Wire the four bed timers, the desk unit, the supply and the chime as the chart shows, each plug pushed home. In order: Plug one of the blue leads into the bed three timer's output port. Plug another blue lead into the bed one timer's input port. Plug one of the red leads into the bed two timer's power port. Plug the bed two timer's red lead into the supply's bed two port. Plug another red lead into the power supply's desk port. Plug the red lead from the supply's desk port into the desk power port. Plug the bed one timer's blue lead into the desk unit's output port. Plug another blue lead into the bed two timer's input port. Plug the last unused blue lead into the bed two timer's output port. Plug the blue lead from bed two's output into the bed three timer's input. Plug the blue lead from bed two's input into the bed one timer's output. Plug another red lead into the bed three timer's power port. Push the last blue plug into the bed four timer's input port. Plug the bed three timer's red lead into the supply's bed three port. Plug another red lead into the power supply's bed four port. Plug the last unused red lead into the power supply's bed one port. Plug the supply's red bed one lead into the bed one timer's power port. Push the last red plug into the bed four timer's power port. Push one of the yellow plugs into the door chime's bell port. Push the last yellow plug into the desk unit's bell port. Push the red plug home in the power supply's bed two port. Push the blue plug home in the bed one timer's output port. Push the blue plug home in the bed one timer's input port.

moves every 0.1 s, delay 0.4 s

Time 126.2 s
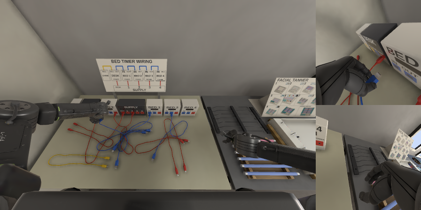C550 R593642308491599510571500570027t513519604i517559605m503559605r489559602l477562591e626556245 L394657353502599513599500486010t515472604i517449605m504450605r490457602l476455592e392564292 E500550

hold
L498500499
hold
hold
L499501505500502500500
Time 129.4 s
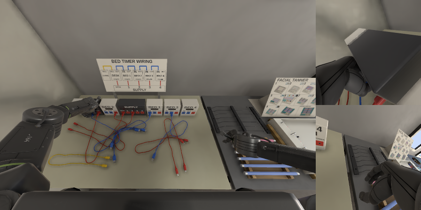C550 R592642309491599510571500570027t513519604i517559605m503559605r489559602l477562591e626556245 L374663369502599514598500483009t514473604i516450606m503452606r490458601l477456592e402577297 E500550

L502500501t504464480i500521490m499512494r500501499l499499500
L502500498t502479492i501510496m498504497r500496500l499493501
L502500498t500500499i501496499m499493499r500486501l499487501
L502500498t499508500i500492499m500491499r500484501l500485500
L501499498t499510500i500492499m500490499r500487501
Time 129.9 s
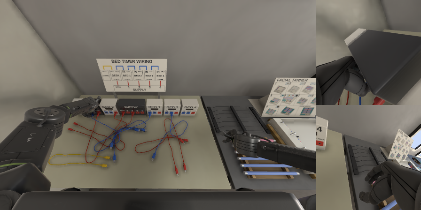C550 R592642309491599510571500570027t513519604i517559605m503559605r489559602l477562591e626556246 L374663370502599514598500483010t513473604i516450606m505451606r490458601l477457592e403577298 E500550

L500498498t499510501i500493500m500494501l501493499
L499494498t500504500i501494500
L500490498t500501500m500500501
L501486498499501500500i501497500
L502482497499504498500t500499500e487482496
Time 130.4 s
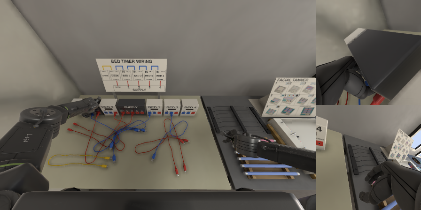C550 R592642309491599510571500570027t513519604i517559605m503559605r489559602l477562591e626556245 L374663368503599514598500482025t512479604i517443605m504441605r490442602l476441592e401576296 E500550

L505478493498511495500i500500501
L509475488497520491500
L515480482495531486500i500502500
L520487476492540483500i500503500
L524493474490546482500
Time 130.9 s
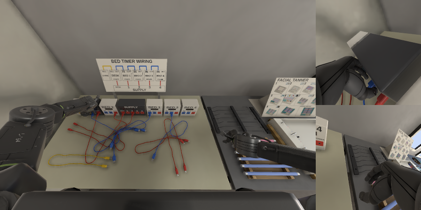C550 R593642308491599510571500570027t513519604i517559605m503559605r489559602l477562591e626556244 L375659368504599514598499480029t512481604i518438605m504440606r490441602l477439591e398573295 E500550

L526496474488550484500
L528498474488551486500e489495487
L529499474488551489500e494498492
L530499474489551492500
L531499473490552495500
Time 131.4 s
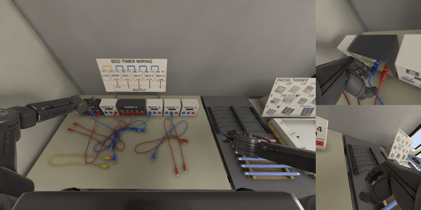C550 R593642309491599510571500570027t513519604i517559605m503559605r489559602l477562591e626556245 L382653360525597497578478441028t512480604i518440606m504440606r490441602l477439591e385564286 E500550

L532499472493552497500
L532499471495552498500
L532499470499552499500
L532500469502552498500
L532499469505551497500e493499489
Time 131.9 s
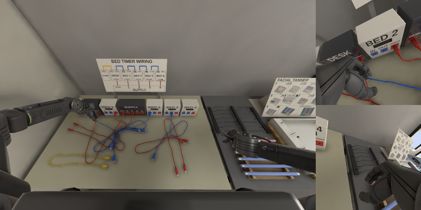C550 R593642309491599510571500570027t513519604i517559605m503559605r489559602l477562591e626556245 L393653349522591464521460411027t512480604i518441606m504440606r490441602l477439591e382563281 E500550

L531499468508551495500e492499487
L531499467510551492500
L530499467511551489500
L529500467511551486500
L528502468510551483500
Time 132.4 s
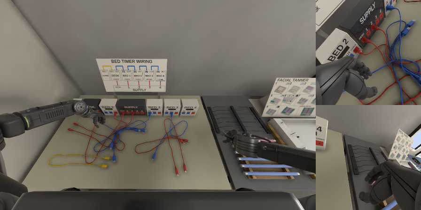C550 R593642309491599510571500570027t513519604i517559605m503559605r489559602l477562591e626556245 L404653337495591459459460418027t512480604i518441606m504440606r490441602l477439591e380563278 E500550

L527510469508549481500
L524518472506545481500
L520523478504536483500
L514522484502525487500e510517509
L508515490501515492500
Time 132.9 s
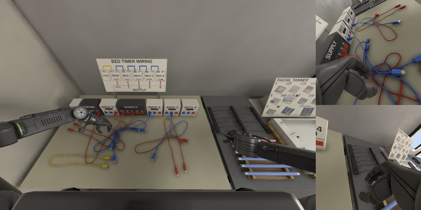C550 R593642309491599510571500570027t513519604i517559605m503559605r489559602l477562591e626556245 L416653326488597479410481461027t512480604i518441606m504440606r490441602l477439591e377564272 E500550

hold
hold
hold
hold
hold
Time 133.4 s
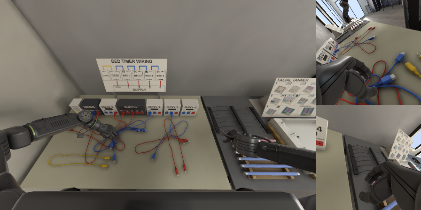C550 R593642309491599510571500570027t513519604i517559605m503559605r489559602l477562591e626556245 L422661319499599486400499500027t512480604i518441606m504440606r490441602l477439591e379571273 E500550

L500499490503501500500
L500499480505502500500
L499500471508504500500
L498502468508504500500
L498508467509505500500
L498514469508504499500
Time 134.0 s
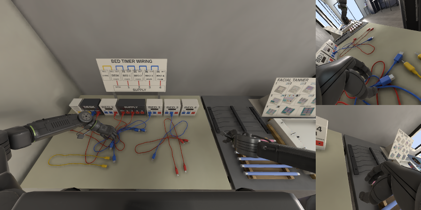C550 R593642309491599510571500570027t513519604i517559605m503559605r489559602l477562591e626556244 L422661317500599487400500502027t512480604i518441606m504440606r490441602l477439591e379572273 E500550

L499519475506503499500
L499520483503502499500
L500517492
L500513500
L501507508
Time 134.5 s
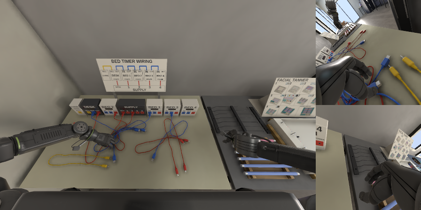C550 R593642309491599510571500570027t513519604i517559605m503559605r489559602l477562591e626556245 L422664306500600498400500507027t512480604i518441606m504440606r490441602l477439591e375569265 E500550

L502503513
L501501516
L502500517
L501500513
L501501509
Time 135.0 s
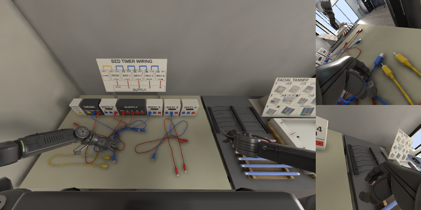C550 R593642309491599510571500570027t513519604i517559605m503559605r489559602l477562591e626556245 L422670305500600500400500509027t512480604i518441606m504440606r490441602l477439591e375573264 E500550

L501500505
L500500502
hold
hold
hold
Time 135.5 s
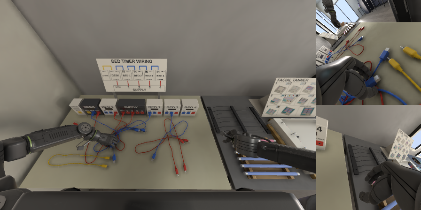C550 R593642309491599510571500570027t513519604i517559605m503559605r489559602l477562591e626556245 L422670310500600500400500509027t513480604i518441606m504440606r490441602l477439591e377574267 E500550

L499500499499500500500t500496501i500506500m500506500r500505500l500505500
L499500499498500501500
Lt500496500i500506499m500506499r500505500l500505500e502498506
L500499500497500500500t500494500i500507500m500506500r500505500l500505500
L500499500497500500500t500494500i500506500m500506500r500505500l500505500
L500499500497500500500t500494500i500505500r500505500l500505500
L500500499497500500500t500493498i500504499m500503499r500507500l500506500
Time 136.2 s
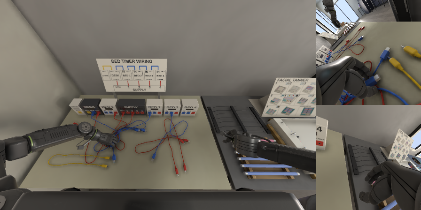C550 R593642309491599510571500570027t513519604i517559605m503559605r489559602l477562591e626556245 L422670311500600499400500509021t513478605i518445606m504444606r490444602l477442592e378575268 E500550

L500500499497500500500t502480493i499511496m500507497r500508500l500508500
L500499499497500500500t503470487i499517493m500510495
L500496500497500501500t504467485i499518492m500511495r501505498
L499492499497500501500r501506497
L499487499497500500500
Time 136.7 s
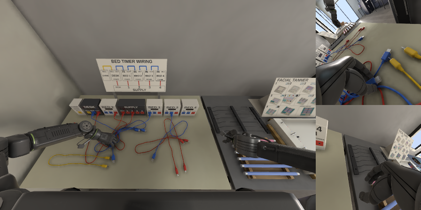C550 R592642309491599510571500570027t513519604i517559605m503559605r489559602l477562591e626556245 L422670311500600495400500509013t513475606i518450606m504449606r490451602l476449592e379575270 E500550

L500481499497500500500i493516493r500504498
L500476500497500500500i491514494
L500477500497500500500
L500480500497500500500t503470486i494519492r501503499
L500486499t501472486i499522490
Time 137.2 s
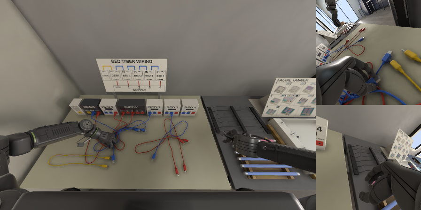C550 R593642309491599510571500570027t513519604i517559605m503559605r489559602l477562591e626556245 L422668311499600491400500509009t513473605i525453605m503450606r490456602l476456592e379574271 E500550

Lt500472487i501524490
L500497499499500500500
hold
Lt499471486i498521491r500501500
hold
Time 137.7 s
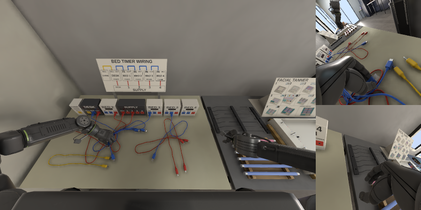C550 R593642309491599510571500570027t513519604i517559605m503559605r489559602l477562591e626556245 L422661311499599487400500509009t515471605i514448606m502450606r490458601l476456592e377570269 E500550

L500499499i497519492
Li496516493
Li495514494
L501499499
Lt501470486i497517493
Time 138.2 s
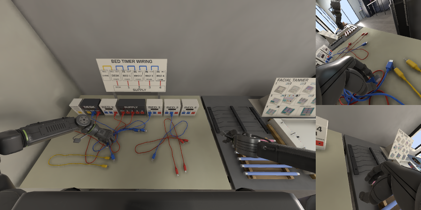C550 R593642309491599510571500570027t513519604i517559605m503559605r489559602l477562591e626556245 L422660311499599486400500509010t513473605i521451606m503450606r490457602l476456592e377570269 E500550

Li498519491
hold
Li496516493
Li493506498r501504498
hold
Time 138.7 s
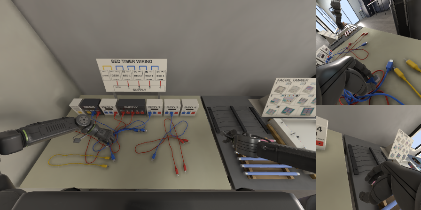C550 R593642309491599510571500570027t513519604i517559605m503559605r489559602l477562591e626556245 L422660311499599486400500509010t512472605i518450606m502450606r489457602l476456592e377570269 E500550

Lt506472488i496516494m501513494
Lt505477490i497517493m501512494r501503499
Lt504481493i497516494m501511495r500502499
L501497500500499501500
L504493501500495503500
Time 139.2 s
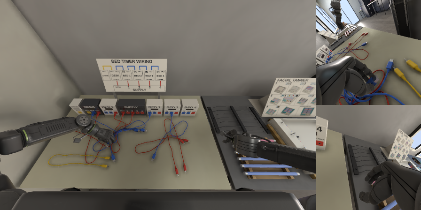C550 R593642309491599510571500570027t513519604i517559605m503559605r489559602l477562591e626556245 L422660311499599486400500509010t509471604i520449607m502448607r489456603l476456592e377570269 E500550

L509489504500488508500t503479492m501509496r500500501
L515487507499478513500
L521488510499469517500
L525491513497462517500t504476490i499517493m501510495e503489512
L528495514497457514500t505473489i499518492m501511495e506493516
